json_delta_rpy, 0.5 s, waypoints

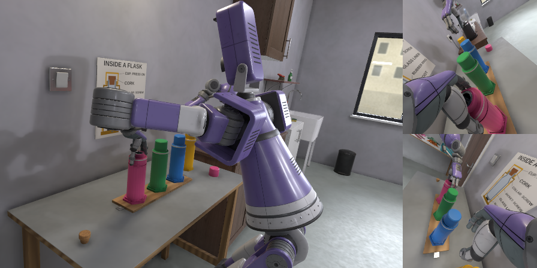R 446 -240 297, 0 0 -100, 54 84 0, 47, tips 15 16 124, 24 78 125, 6 78 125, -10 41 66. L 440 139 191, -1 1 -100, -31 95 1, 80, tips 15 1 124, 23 -94 125, 6 -94 125, -10 -41 66. Base. Camera -244 869 571, 47 -85 -24, -85 -51 13

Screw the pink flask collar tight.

{"right": {"position": {"x": 0.1, "y": 0.1, "z": -0.2}, "thumb": {"thumb_x": 0.1, "thumb_y": -0.2, "thumb_z": 0.0}, "index": {"index_x": 0.0, "index_y": 0.2, "index_z": 0.0}, "middle": {"middle_x": 0.2, "middle_y": -0.7, "middle_z": 0.0}, "ring": {"ring_x": 0.0, "ring_y": 0.1, "ring_z": -0.5}}, "left": {"position": {"x": -1.7, "y": -0.9, "z": 0.2}, "rotation": {"roll": -0.2, "pitch": 0.2, "yaw": 40.7}, "thumb": {"thumb_x": 0.0, "thumb_y": 0.2, "thumb_z": 0.0}, "index": {"index_x": 0.0, "index_y": -0.4, "index_z": 0.0}, "middle": {"middle_x": 0.0, "middle_y": 0.1, "middle_z": 0.0}, "ring": {"ring_x": 0.0, "ring_y": -0.1, "ring_z": -0.5}}}
